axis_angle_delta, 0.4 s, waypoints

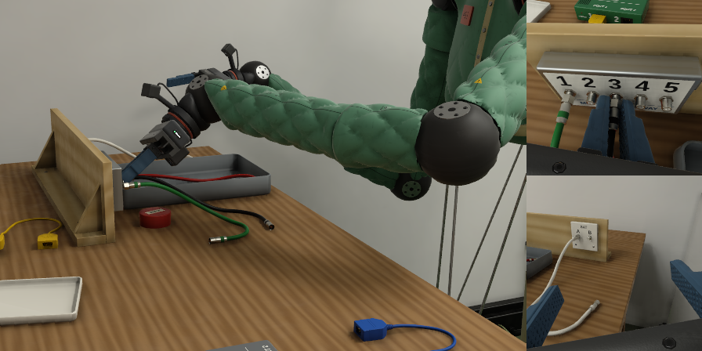R 724 -347 136, 91 41 -7, 41 -87 27, 110. L 904 220 82, 76 28 -59, 15 -95 -26, 11. Camera 977 1631 452, -21 -94 -25, -98 22 0

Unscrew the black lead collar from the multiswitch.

right position: 0.1 0.0 0.0; rotation: -0.45 0.41 -0.79 0.1
left position: -0.2 0.1 -0.1; rotation: -0.98 -0.17 0.01 52.3; gripper: 0.0
